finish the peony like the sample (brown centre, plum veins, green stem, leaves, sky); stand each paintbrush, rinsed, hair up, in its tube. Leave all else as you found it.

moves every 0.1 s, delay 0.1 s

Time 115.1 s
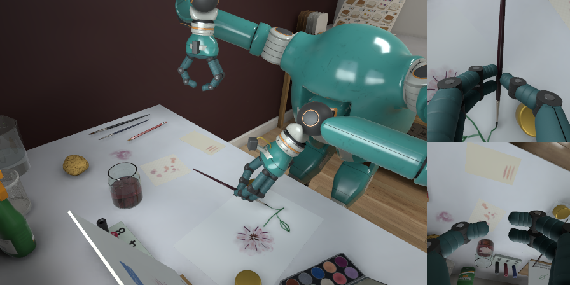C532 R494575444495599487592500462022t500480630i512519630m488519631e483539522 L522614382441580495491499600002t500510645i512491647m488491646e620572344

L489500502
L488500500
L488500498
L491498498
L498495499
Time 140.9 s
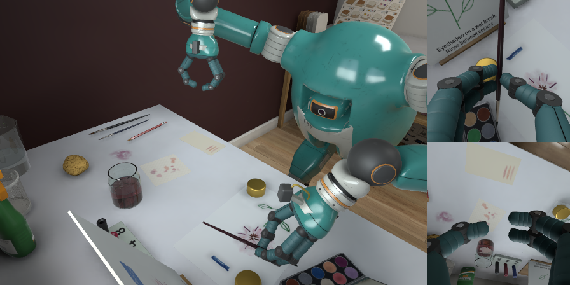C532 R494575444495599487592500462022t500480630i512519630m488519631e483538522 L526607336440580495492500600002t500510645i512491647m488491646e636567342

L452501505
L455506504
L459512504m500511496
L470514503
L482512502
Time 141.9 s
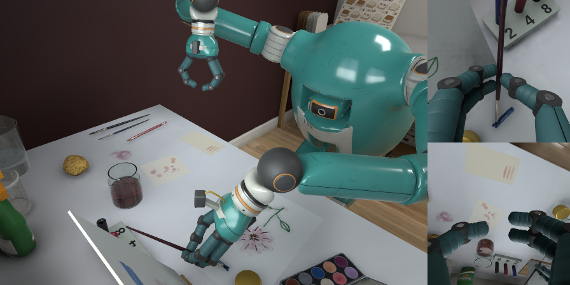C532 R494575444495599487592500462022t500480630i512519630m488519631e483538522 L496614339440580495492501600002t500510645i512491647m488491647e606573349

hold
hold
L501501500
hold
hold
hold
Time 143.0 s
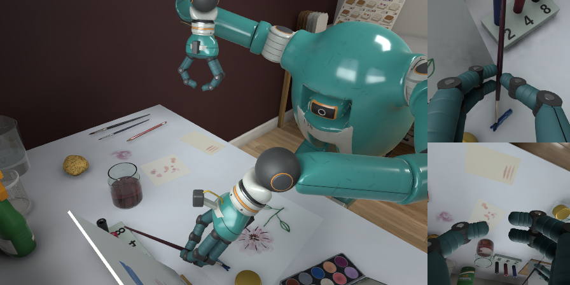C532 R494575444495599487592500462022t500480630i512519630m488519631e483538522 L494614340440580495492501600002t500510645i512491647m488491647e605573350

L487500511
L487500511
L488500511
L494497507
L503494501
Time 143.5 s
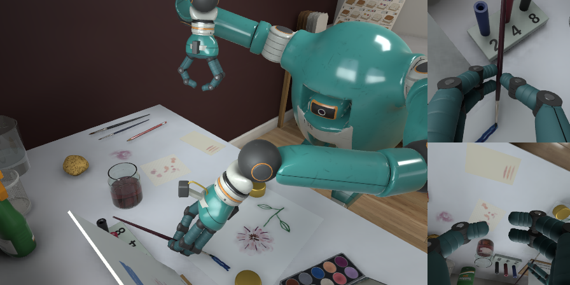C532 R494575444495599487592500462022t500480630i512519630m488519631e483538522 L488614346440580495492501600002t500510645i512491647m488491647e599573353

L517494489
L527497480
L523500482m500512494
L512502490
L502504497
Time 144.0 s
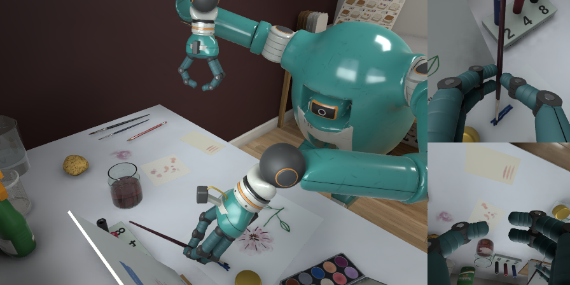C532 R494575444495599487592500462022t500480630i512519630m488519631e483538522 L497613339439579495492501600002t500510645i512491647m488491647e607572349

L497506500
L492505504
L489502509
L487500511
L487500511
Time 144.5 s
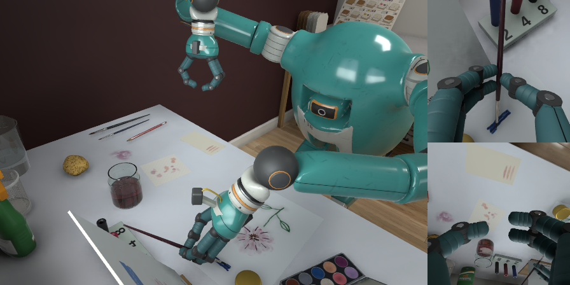C532 R494575444495599487592500462022t500480630i512519630m488519631e483538522 L494615341440579495492500600002t500510645i512491647m488491646e605573350

L486500512
L487499511
L494497507
L503495501
L517494489
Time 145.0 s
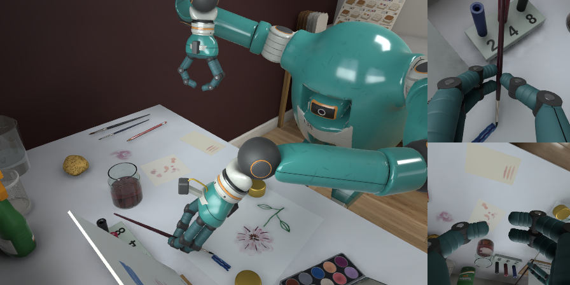C532 R494575444495599487592500462022t500480630i512519630m488519631e483538522 L489614347440580495492501600002t500510645i512491647m488491646e599573353

L527496480
L523500481
L512502490
L502505497
L497506499
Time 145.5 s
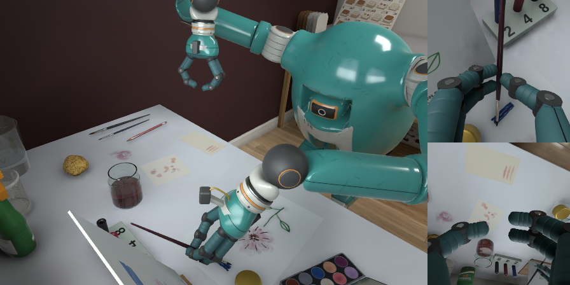C532 R494575444495599487592500462022t500480630i512519630m488519631e483538522 L498613339439579495492501600002t500510645i512491647m488491646e608573348

L492505504
L489502509
L487500512
L487500511
L487500512
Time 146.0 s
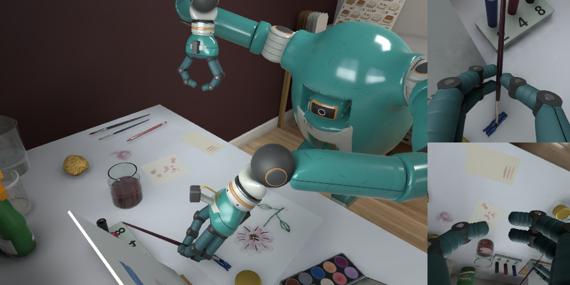C532 R494575444495599487592500462022t500480630i512519630m488519631e483538522 L493615343440580495492501600002t500510645i512491647m488491646e604573350

L487499511
L493497507
L498493505
L488483512500500501500
L473473522500500502500
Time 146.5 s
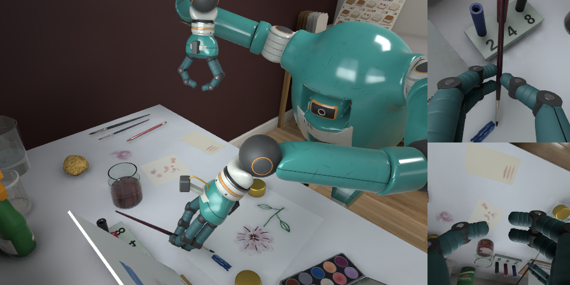C532 R494575444495599487592500462022t500480630i512519630m488519631e483538522 L489612347439579495492501600002t500510645i512491647m488491646e599573353

L464469527500501502500
L464469527500501503500
L465467528500501505500
L467467528500502506500
L470466528500503510500
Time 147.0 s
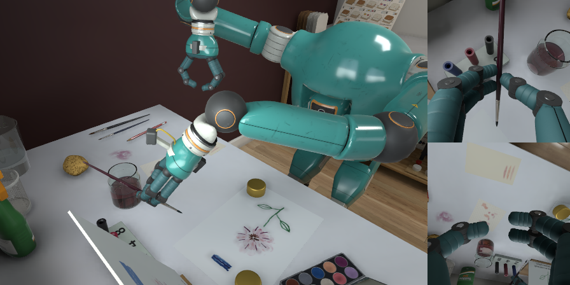C532 R494575444495599487592500462022t500480630i512519630m488519631e483538522 L470596362435576496494500600002t500510645i512491647m488491646e584565363

L472465529501505514500
L476464529501506520500
L478467530500507524500
L477478531500507523500
L475488530500506520500
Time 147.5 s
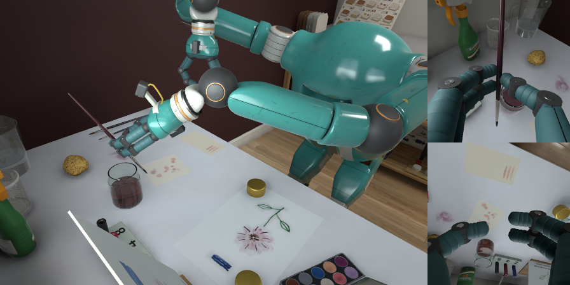C532 R494575444495599487592500462022t500480630i512519630m488519631e483538522 L456577378414551505505499600002t500510645i512491647m488491646e579563368

L478496525500504514500
L485501516500502509500
L492501508500501505500
hold
L500501500
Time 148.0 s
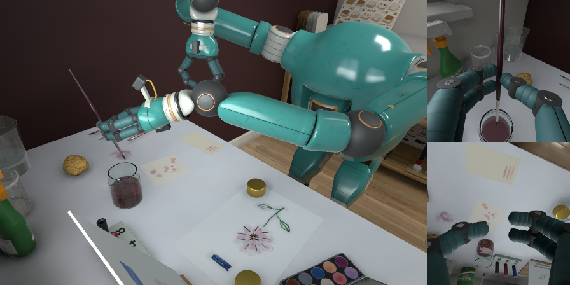C532 R494575444495599487592500462022t500480630i512519630m488519631e483538522 L448575388406533510510500599002t500510645i512491647m488491646e576569373

hold
L500502500
L500509500
L501518500
L501529500
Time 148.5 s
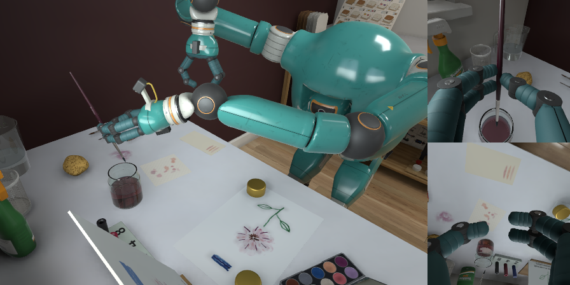C532 R494575444495599487592500462022t500480630i512519630m488519631e483538522 L448578388406534510510500599002t500510645i512491647m488491646e576570373

L500536500499501500500
L500540500
L501536500500500500500
L504523496
L505508493
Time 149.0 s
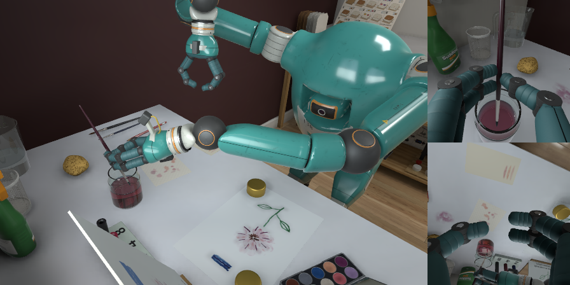C532 R494575444495599487592500462022t500480630i512519630m488519631e483538522 L448596388406534510511500599002t500510645i512491647m488491646e577579373

L498500502
L491500513
L497499505
L508496488
L509478488
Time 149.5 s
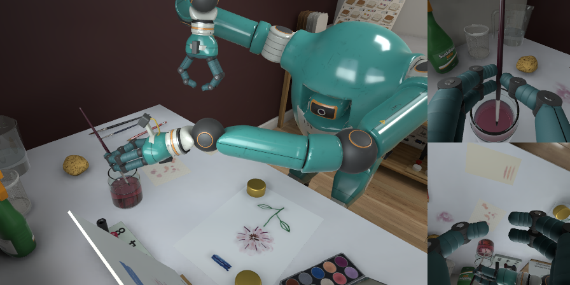C532 R494575444495599487592500462022t500480630i512519630m488519631e483538522 L448596388406534510511501599002t500510645i512491647m488491646e577580374

L502458498
L498446505
L502449503
L518464493500500499500
L534483483500500498500
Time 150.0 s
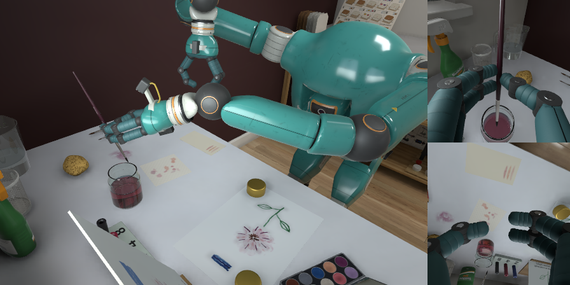C532 R494575444495599487592500462022t500480630i512519630m488519631e483538522 L450574387406534510511501599002t500510645i512491647m488491646e577570371

L543498478500499498500
L545505478500499498500
L545509477500500497500
L545509477501500497500
L545510477500499497500
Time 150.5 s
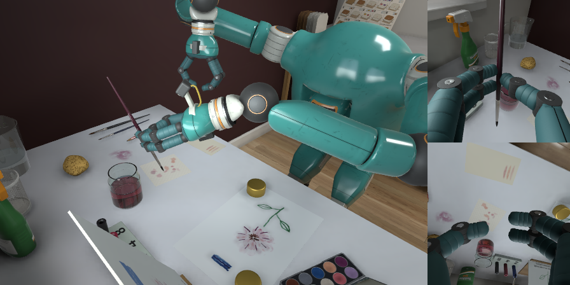C532 R494575444495599487592500462022t500480630i512519630m488519631e483538522 L473574375408538509509500600002t500510645i512491647m488491646e596570355

L544510477500499496500
L543511477500499495500
L542512477500499494500
L541513477500498492500
L539513477501498491500
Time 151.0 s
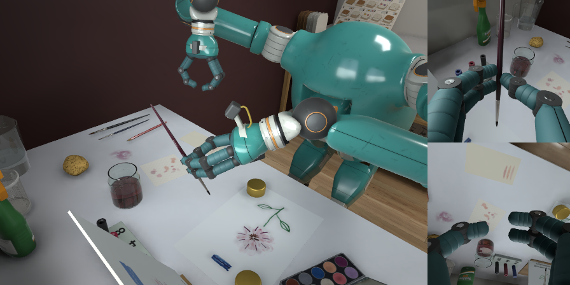C532 R494575444495599487592500462022t500480630i512519630m488519631e483538522 L497580362411546506507500600002t500510645i512491647m488491646e619571345

L538515477501498490500
L539516476500497489500
L538518475500496488500e530487497
L537519476500496487500
L537520476500496487500
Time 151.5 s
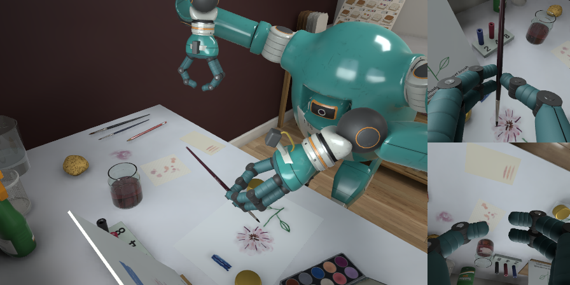C532 R494575444495599487592500462022t500480630i512519630m488519631e483538522 L518590349421562501500498600002t500510645i512491647m488491646e636566341

L536522477500496487500
L535526477500496488500
L532529479499496489500
L524526484499497492500
L516519490500498495500i500512495m500511496
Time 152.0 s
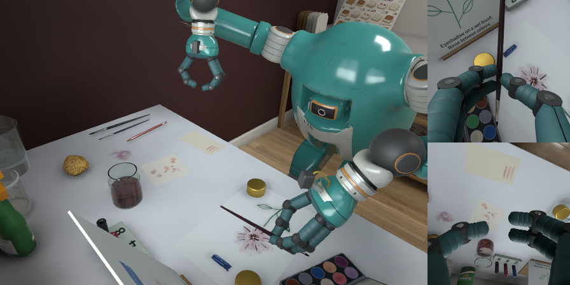C532 R494575444495599487592500462022t500480630i512519630m488519631e483538522 L537603337437577496493500600002t500510645i512491647m488491646e648563342

L508510495500499497500
L502503498
hold
hold
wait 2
L503506498
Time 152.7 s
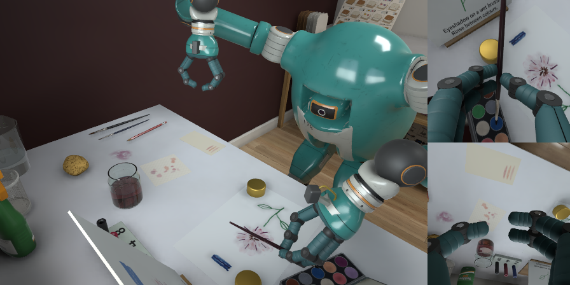C532 R494575444495599487592500462022t500480630i512519630m488519631e483538522 L540607335440579495492500600002t500510645i512491647m488491647e650563342

L504512495
L502512496
L499508499
L497504506
L497501510
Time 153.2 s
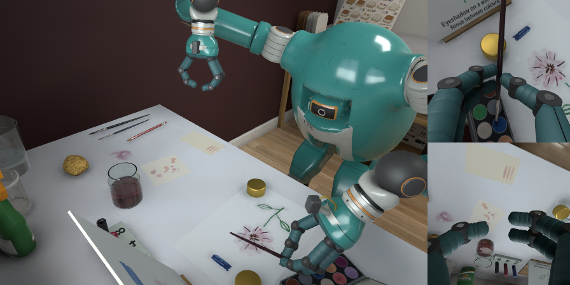C532 R494575444495599487592500462022t500480630i512519630m488519631e483538522 L540612334440579495492500600002t500510645i512491647m488491647e651565342

L498500502
L500500492501500500500
L499500497
L498500508
L499500503
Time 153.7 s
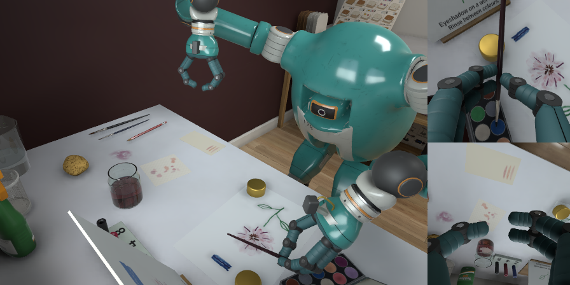C532 R494575444495599487592500462022t500480630i512519630m488519631e483538522 L539612335440580495492499600002t500510645i512491647m488491647e650565342

L500500492
L499500497
L498500508
L499500505
L500499495e500496500
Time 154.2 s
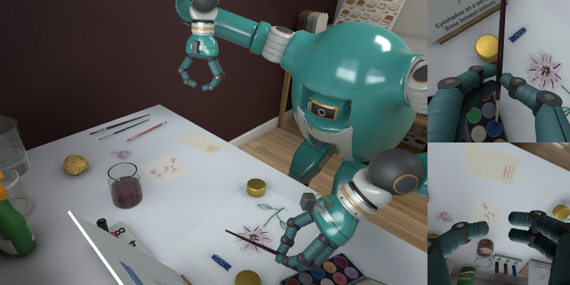C532 R494575444495599487592500462022t500480630i512519630m488519631e483538522 L539612336440580495492500600002t500510645i512491647m488491647e649566342

L502495493
L500490497
L483489502
L464490505m500512494
L454494506
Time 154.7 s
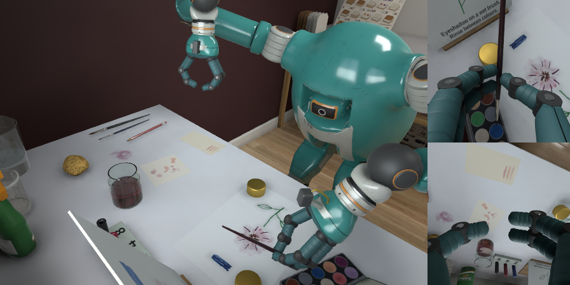C532 R494575444495599487592500462022t500480630i512519630m488519631e483538522 L534608335439579495492500600002t500510645i512491647m488491647e647564342

L453498506
L454500506
L454501505
L457507505
L461512505
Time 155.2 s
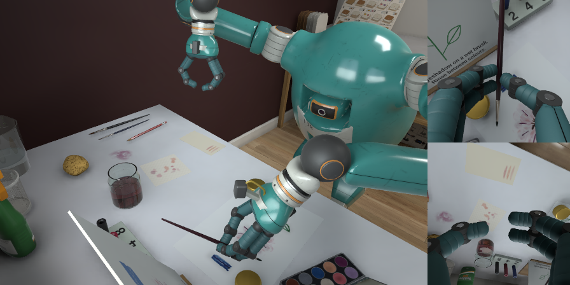C532 R494575444495599487592500462022t500480630i512519630m488519631e483538522 L509607338440580496492499600002t500510645i512491647m488492646e622569344

L472513503
L483512502
L492510501
L496507500
L498504499
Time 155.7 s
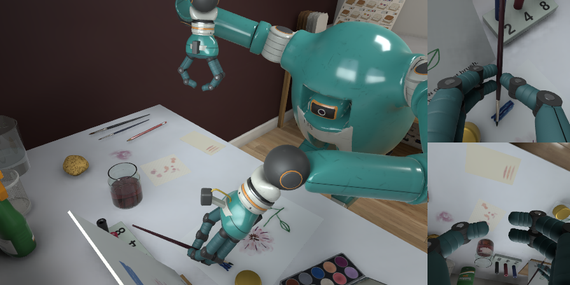C532 R494575444495599487592500462022t500480630i512519630m488519631e483538522 L498614340440580495492500600002t500510645i512491647m488492646e609572348

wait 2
L500500500
hold
L500500500500499500500
L499500500
L495500504
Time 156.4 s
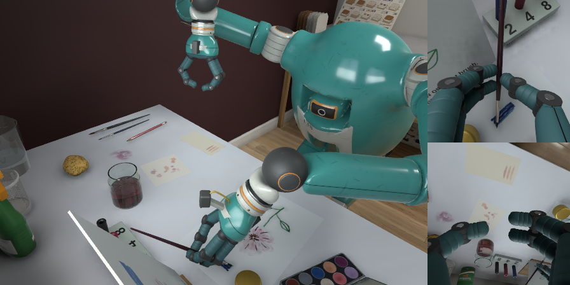C532 R494575444495599487592500462022t500480630i512519630m488519631e483538522 L498614339440580495491500600002t500510645i512491647m488492646e608573348

L490500508
L487500511
L487500512
L487500512
L488500511
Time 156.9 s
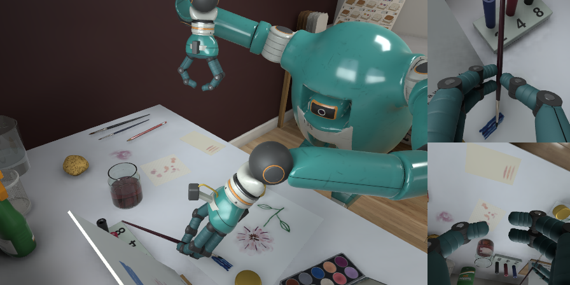C532 R494575444495599487592500462022t500480630i512519630m488519631e483538522 L492614344440580495491500600002t500510645i512491647m488492646e603573351

L494497507
L502494501
L516494489
L526496480
L523500482
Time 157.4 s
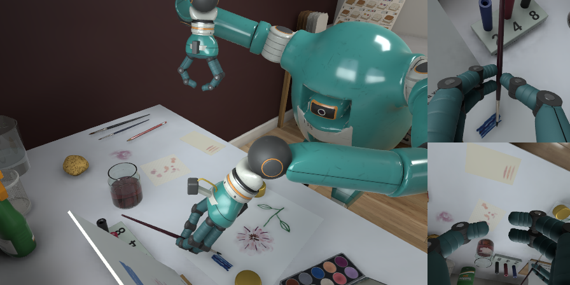C532 R494575444495599487592500462022t500480630i512519630m488519631e483538522 L494612344440580494491500600002t500510645i512491647m488492646e603572351

L512502490
L502504497
L497506500
L492505504
L489502508
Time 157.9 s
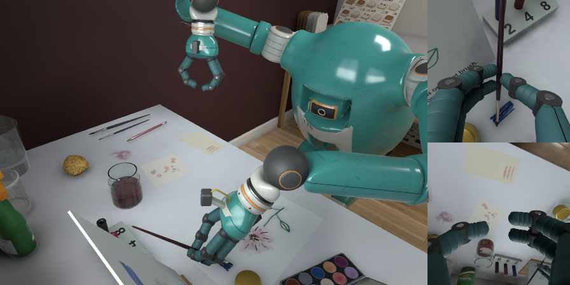C532 R494575444495599487592500462022t500480630i512519630m488519631e483538522 L498614340440580495491500600002t500510645i512491647m488492646e609572348

L487500511499500500500
L487500512
L487500512
L488500511
L494497507
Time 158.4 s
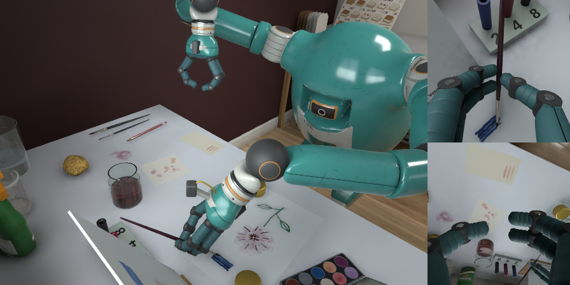C532 R494575444495599487592500462022t500480630i512519630m488519631e483538522 L491614346440580494491501600002t500510645i512491647m488492646e602573351

L503494501
L515494490
L524497482
L521500484
L512502491
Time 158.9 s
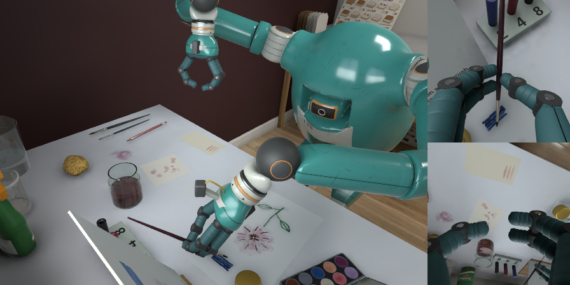C532 R494575444495599487592500462022t500480630i512519630m488519631e483538522 L497612342440580494491501600002t500510645i512491647m488492646e606572349

L502504496
L497506499
L493505504
L490502508
L488500510
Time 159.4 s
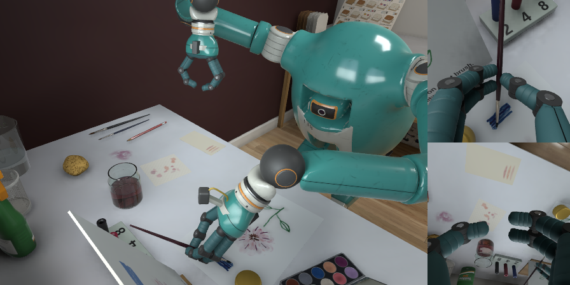C532 R494575444495599487592500462022t500480630i512519630m488519631e483538522 L497614342440580494491500600002t500510645i512491647m488492646e608573349

L488500510
L489500510
L489499510
L495497506
L500493501
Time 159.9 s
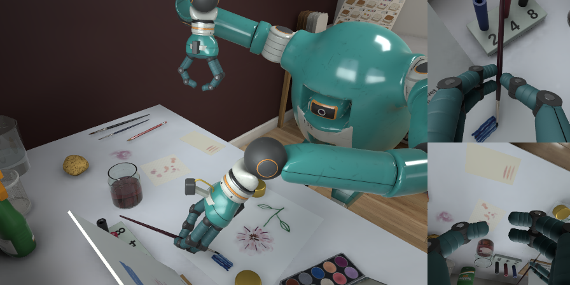C532 R494575444495599487592500462022t500480630i512519630m488519631e483538522 L491614347440580494491500600002t500510645i512491647m488492646e602573352

L502485492
L500478487
L499481488
L499488492
L499494496
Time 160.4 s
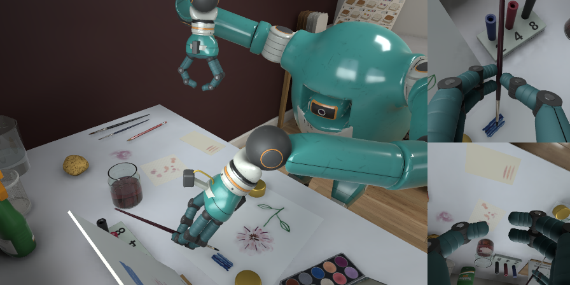C532 R494575444495599487592500462022t500480630i512519630m488519631e483538522 L491606343440580494491501600002t500510645i512491647m488492646e601569351

hold
hold
L493496506
L485491513500500501500
L475484521500501502500
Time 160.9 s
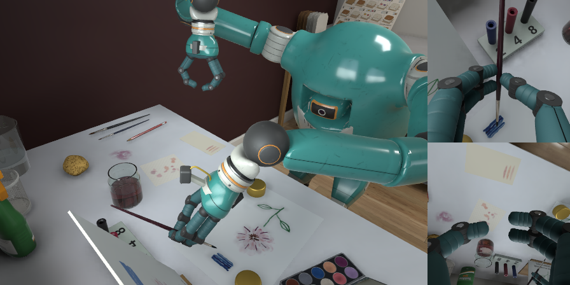C532 R494575444495599487592500462022t500480630i512519630m488519631e483538522 L489604344440579494491500600002t500510645i512491647m488492646e599568352

L469480526500501502500
L466478529500501503500
L465477530500501504500
L467476529500502505500
L469475530500503508500
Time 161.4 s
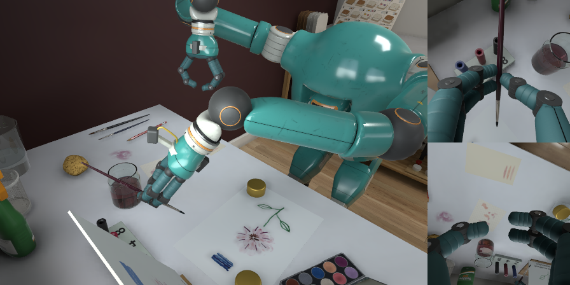C532 R494575444495599487592500462022t500480630i512519630m488519631e483538522 L472593358435576496493500600002t500510645i512491647m488492646e585562362

L472474530500504513500
L475472531500505517500
L478473532500507520500
L479477532500508522500
L478486532500507521500
